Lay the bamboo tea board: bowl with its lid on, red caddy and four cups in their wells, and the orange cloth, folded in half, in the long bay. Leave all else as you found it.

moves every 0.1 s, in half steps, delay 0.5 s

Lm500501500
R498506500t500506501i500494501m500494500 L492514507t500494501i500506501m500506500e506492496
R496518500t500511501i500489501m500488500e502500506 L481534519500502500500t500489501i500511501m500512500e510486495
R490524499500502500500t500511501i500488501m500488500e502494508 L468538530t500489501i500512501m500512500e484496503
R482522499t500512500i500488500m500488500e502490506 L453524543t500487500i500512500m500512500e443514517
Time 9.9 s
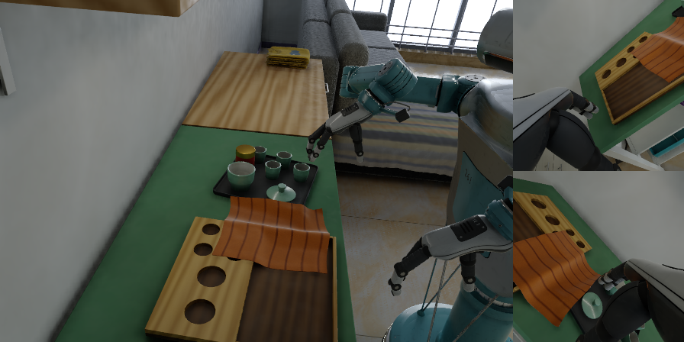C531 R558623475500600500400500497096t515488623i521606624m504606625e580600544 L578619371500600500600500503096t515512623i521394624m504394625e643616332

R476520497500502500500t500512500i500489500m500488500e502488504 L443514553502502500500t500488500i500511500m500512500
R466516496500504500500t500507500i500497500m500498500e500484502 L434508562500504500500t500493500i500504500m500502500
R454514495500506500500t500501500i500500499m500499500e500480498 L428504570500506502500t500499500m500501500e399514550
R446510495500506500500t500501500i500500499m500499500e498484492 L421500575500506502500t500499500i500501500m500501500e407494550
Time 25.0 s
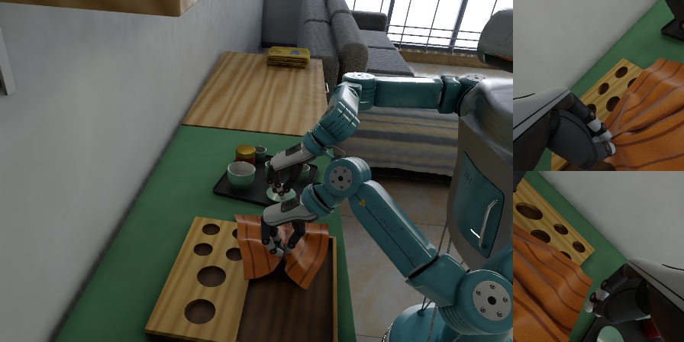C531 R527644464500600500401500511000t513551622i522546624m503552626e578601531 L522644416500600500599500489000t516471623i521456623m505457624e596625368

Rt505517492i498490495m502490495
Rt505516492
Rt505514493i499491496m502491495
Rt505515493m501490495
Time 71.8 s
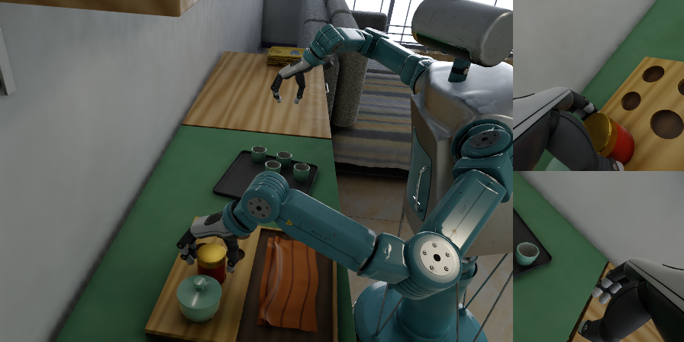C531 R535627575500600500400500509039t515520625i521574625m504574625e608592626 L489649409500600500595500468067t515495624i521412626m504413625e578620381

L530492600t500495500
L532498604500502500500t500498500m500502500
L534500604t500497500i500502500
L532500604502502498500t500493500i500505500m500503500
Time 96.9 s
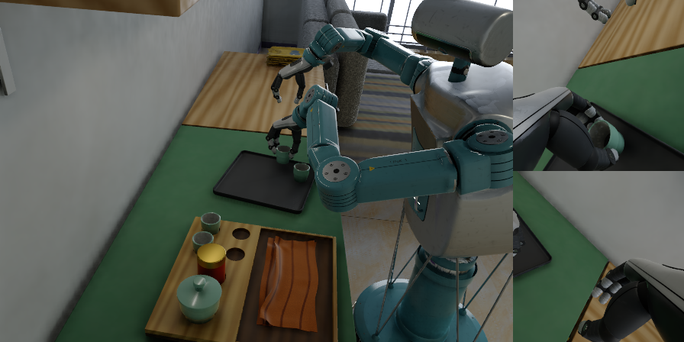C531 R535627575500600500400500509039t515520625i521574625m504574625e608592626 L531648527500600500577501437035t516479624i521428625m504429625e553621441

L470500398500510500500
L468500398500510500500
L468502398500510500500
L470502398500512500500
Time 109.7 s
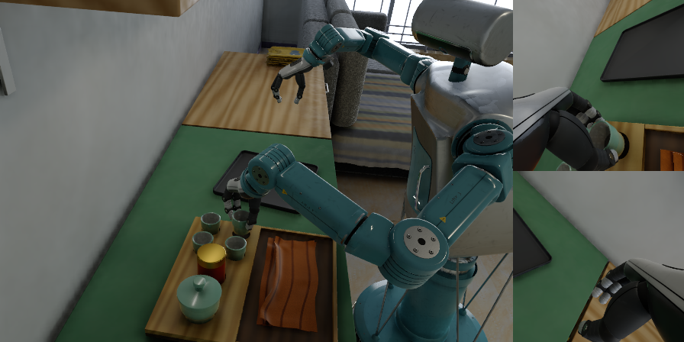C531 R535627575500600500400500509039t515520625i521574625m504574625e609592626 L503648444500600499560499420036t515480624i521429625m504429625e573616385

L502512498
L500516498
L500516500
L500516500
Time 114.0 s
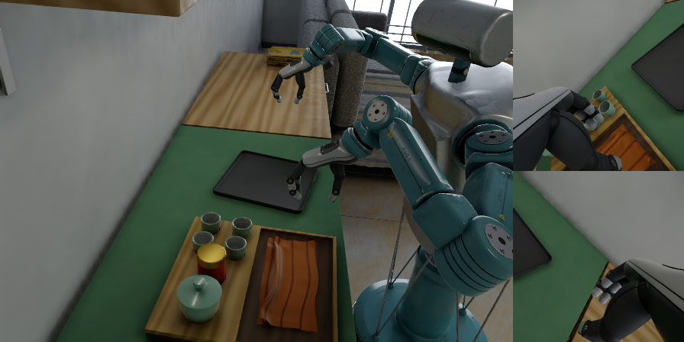C531 R535627575500600500400500509039t515520625i521574625m504574625e608592626 L542625438499600500599501485055t515488624i521418625m504418626e589602369

hold
hold
hold
hold
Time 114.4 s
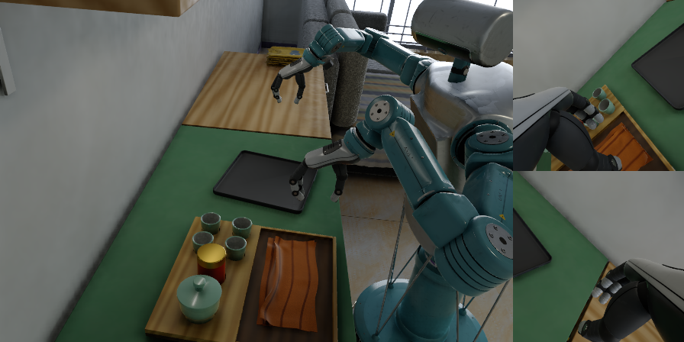C531 R535627575500600500400500509039t515520625i521574625m504574625e608592626 L542625438500600500599500486055t515488624i521418625m504418626e590602369

hold
hold
hold
hold
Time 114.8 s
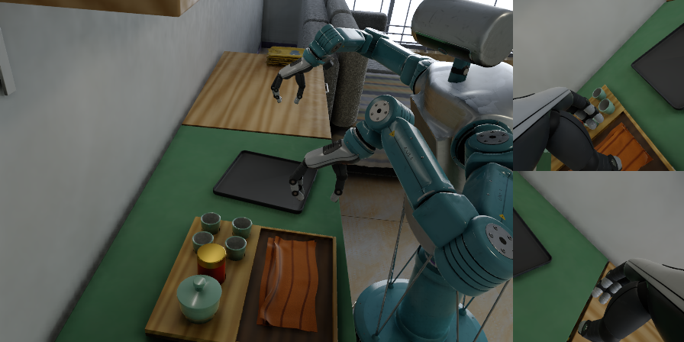C531 R535627575500600500400500509039t515520625i521574625m504574625e608592626 L542625438500600500599500486055t515488624i521418625m504418626e590602369

hold
hold
hold
hold
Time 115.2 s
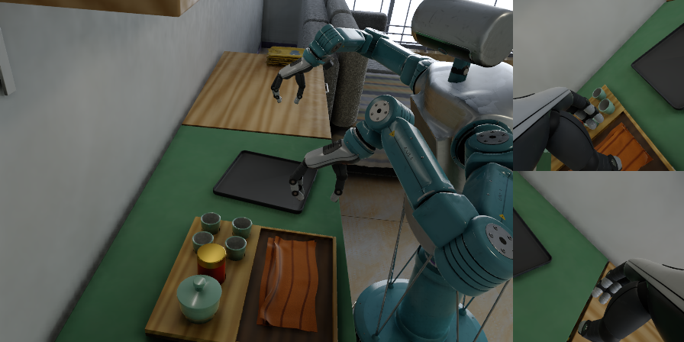C531 R535627575500600500400500509039t515520625i521574625m504574625e608592626 L542625438500600500599500486055t515488624i521418625m504418626e590602369

done
